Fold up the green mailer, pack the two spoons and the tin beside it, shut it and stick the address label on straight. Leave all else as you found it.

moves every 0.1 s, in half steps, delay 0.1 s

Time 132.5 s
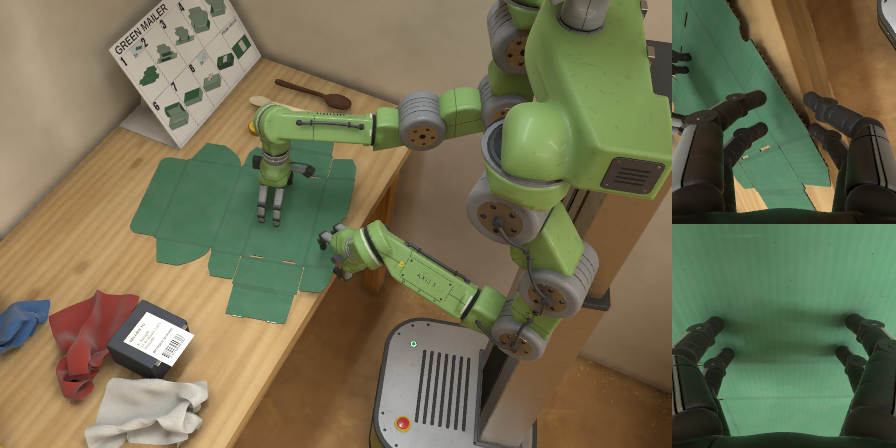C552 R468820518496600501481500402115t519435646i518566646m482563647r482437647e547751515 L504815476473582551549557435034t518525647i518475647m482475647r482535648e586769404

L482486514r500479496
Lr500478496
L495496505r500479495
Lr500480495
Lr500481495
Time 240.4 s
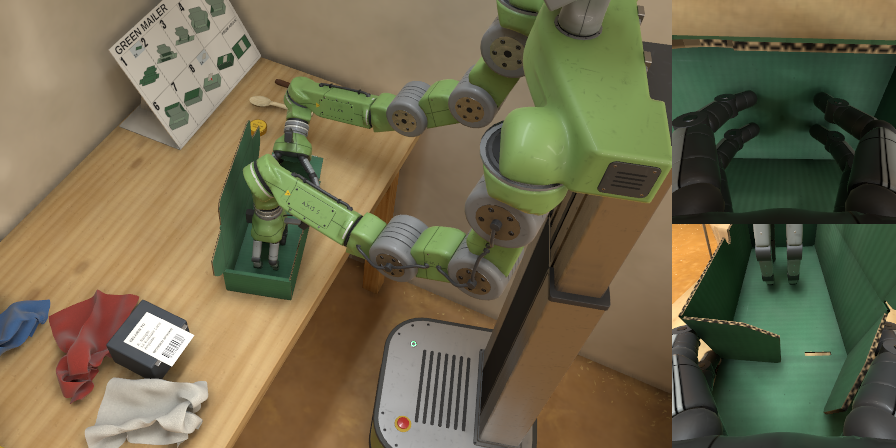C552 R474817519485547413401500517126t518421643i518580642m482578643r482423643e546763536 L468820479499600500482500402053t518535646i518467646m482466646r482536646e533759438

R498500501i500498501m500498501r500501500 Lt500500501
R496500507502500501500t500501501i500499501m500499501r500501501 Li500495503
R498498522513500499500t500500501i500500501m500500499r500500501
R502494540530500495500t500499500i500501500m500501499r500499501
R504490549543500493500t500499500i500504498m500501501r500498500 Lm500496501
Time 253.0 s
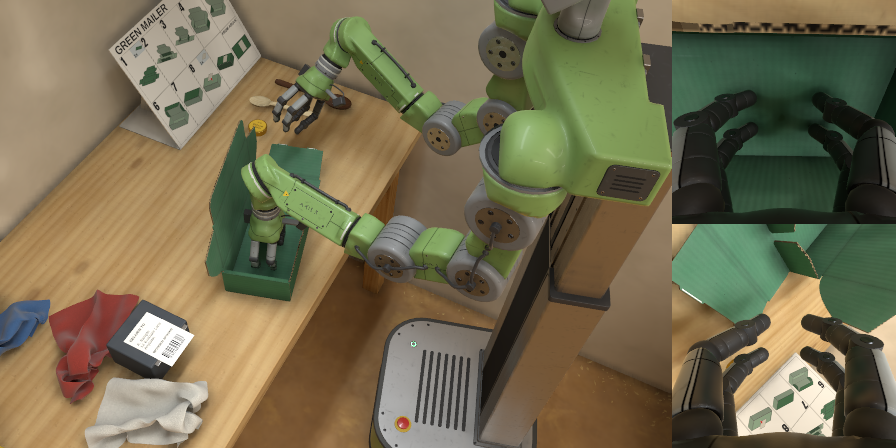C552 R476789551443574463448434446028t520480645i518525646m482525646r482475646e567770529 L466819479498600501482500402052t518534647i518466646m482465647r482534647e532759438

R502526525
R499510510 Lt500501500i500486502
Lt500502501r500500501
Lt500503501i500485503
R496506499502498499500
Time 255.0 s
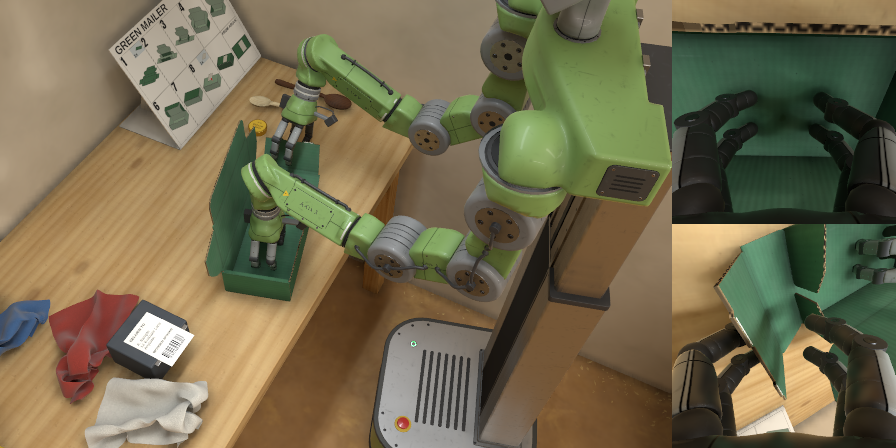C552 R475800536474587459465452420043t519469646i518528646m482529646r482471646e557768528 L467819479499600501482500402052t518535647i518467646m482465647r482535647e532759438

R494474420492460492500t499496500i500505500m500504500r500496500 Lt500502501
R492484428489474495500t499495500i500506500m500505500r500495500 Li500477502
R489490439488490499500t500495500m500505500r500495500 Lt500502500i500477501
R491496456i500505500m500506500r500494500 Li500477501
R494500469494500500500i500504500r500494500 Li500477501
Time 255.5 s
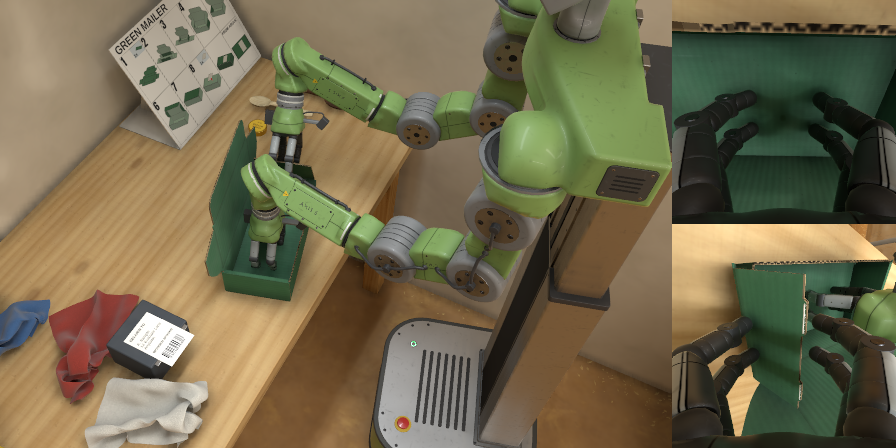C552 R474794516491585449485448416058t518462646i518535646m482535646r482464646e550761525 L466819479499600501482500402052t518534647i518466646m482465647r482535647e532759438

R493506478498500499500m500503500r500494501 Li500477501
R492510481502500499500i500502500 Li500477501
R494516482507500498500t500501500 Lr500500501
R494522482511500497500r500500501
R494528482514500495500r500502501
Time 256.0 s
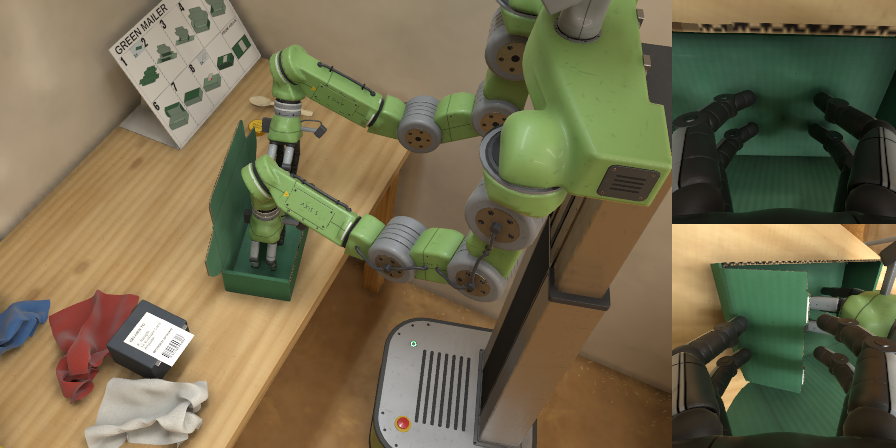C552 R473794511491586450485449415064t518459646i518539646m482539646r482456646e549762523 L466819479498600501482501402054t518535646i518465646m482465647r482535647e532759438

R494530482514500495500 Li500477501
R495530486513500497500r500502501
R498520493509500498500t500503500i500498500m500498500r500504501 Lt501502501i500477501
R500496508496500499500t500506500i500491500m500491500r500508500
R502470525483500502500t500516497i500474495m500474495r500524495
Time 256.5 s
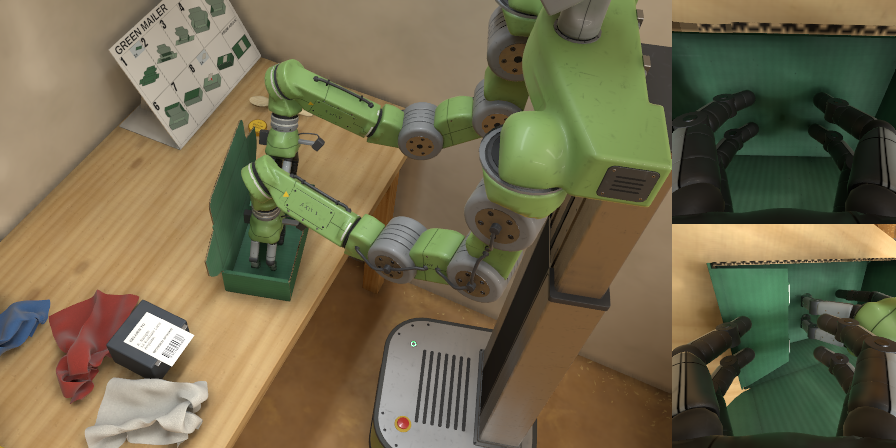C552 R473798507493592462483462409061t518462646i518539646m482539646r482460646e549763519 L466819479498600501482501402055t518535646i518464646m482465647r482534646e532759438

R508450558466500505500t500529492i500458486m500459486r500540487 Lr500501501
R512444580455500507500t500531489i500459482m500459482r500541483 Li500481501
R510462579461500506500t500489503i500516504m500516504r500486504 Lt500502501
R504484547m500528510 Li500482502r500501501
Rt500479506 Li500483502r500501501
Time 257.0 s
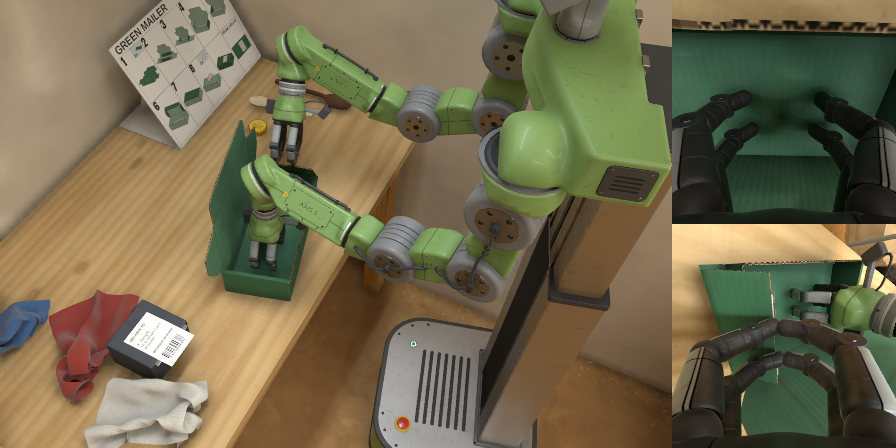C552 R475788519489580441485440421000t518490639i518501635m482505637r482494638e550758529 L466819479498600501482501402057t519535647i518462646m482466647r482534647e532759438

R498502499r500486503 Li500483502m500499500
R498500499500500500500t500499500r500492502 L498502499500500500500i500484502
Rt500501500r500493501 L498502499
Rt500500501 Lt499500500i500489501r500501500
Rt500499500 Lt499499499i500505499r500500499
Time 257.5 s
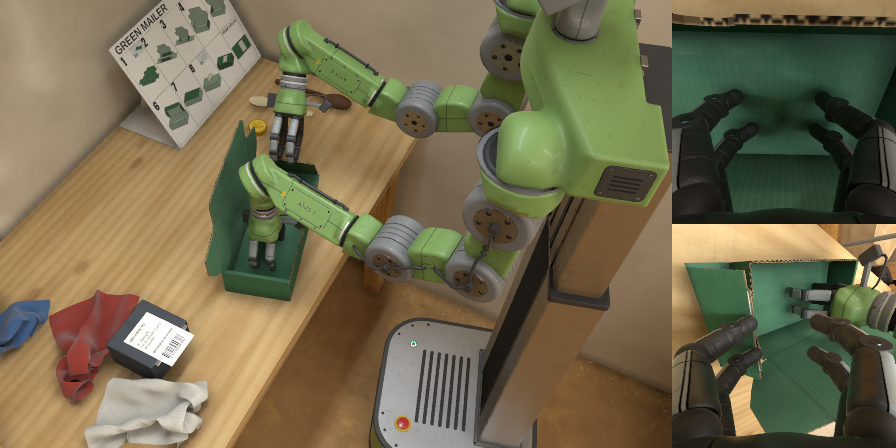C552 R475786522488577438486437424049t518468647i518532646m482532647r482467647e550757530 L466819479499600501481501402070t519537647i518451649m482465647r482535647e532759438

Rt500499500 Lt500498499i500508499
R503500497t500500499r500498500 Li500510499
R503500505498500499500r500499500 L505512495i500512499
R506500516494500500500t500501500 L509528496498498501500i500513499
R510498532487500503500r500501500 L512534495t500497500i500505500m500505500r500495500
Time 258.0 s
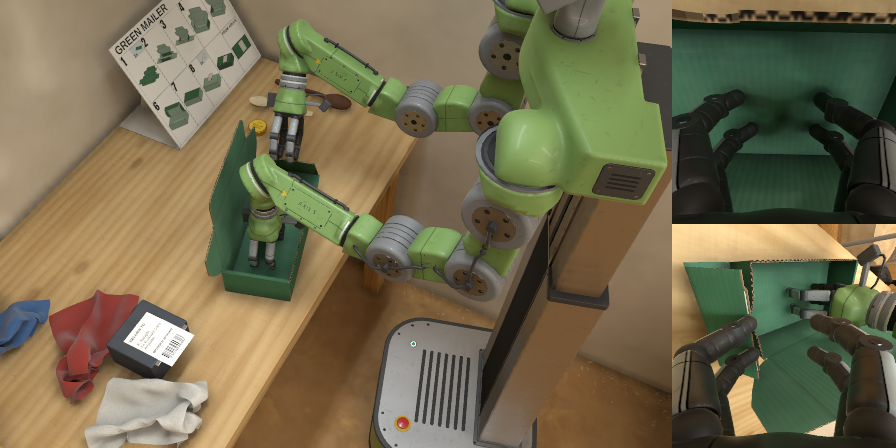C552 R475786523488577437486436424049t518467646i518532646m482532647r482465647e550757530 L466819480499600502482501402064t519535647i518455647m482465647r482535646e532759438

R511498546482500504500m500499500r500499500e499478529 Lt500488498i500515499m500517497r500483497e507514498
R508502558485500502500t500503500i500497500m500497500r500505500 Lt500479496i500527496m500528492r500471493
R507506560t500514496i500480495m500479494r500520495 Lt500475493i500535493m500529489r500469489
R510512558t500526491i500463486m500463485r500537486 Lt500484497i500529496m500512496r500487496
R510508558t500529489i500460482m500460481r500540482 Lt500502501i500521498m500494503r500505502
